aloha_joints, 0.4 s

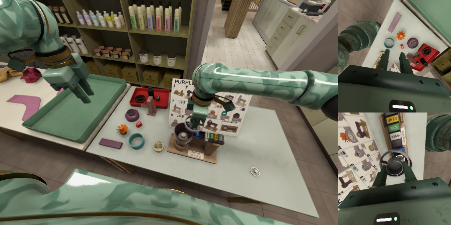R joints 92 20 -94 105 119 -104 29, 404 -36 246, 0 0 -100, -100 2 0, 42. L joints 104 79 -83 127 147 -128 23, 342 351 368, 0 -1 -100, 95 32 0, 28. Torso joints 391. Base. Head 12 52. Camera 122 16 641, 60 13 -79, 21 -98 0
[1.818, 1.383, -1.440, 2.209, 2.568, -2.228, 0.403, 0.26, 1.614, 0.347, -1.645, 1.835, 2.082, -1.811, 0.510, 0.38, 0.391, 0.000, 0.000, 0.000, 0.210, 0.908]

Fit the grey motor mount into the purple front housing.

[1.818, 1.383, -1.440, 2.208, 2.567, -2.227, 0.402, 0.26, 1.560, 0.246, -1.669, 1.778, 2.007, -1.768, 0.540, 0.29, 0.391, 0.000, 0.000, 0.000, 0.208, 0.907]
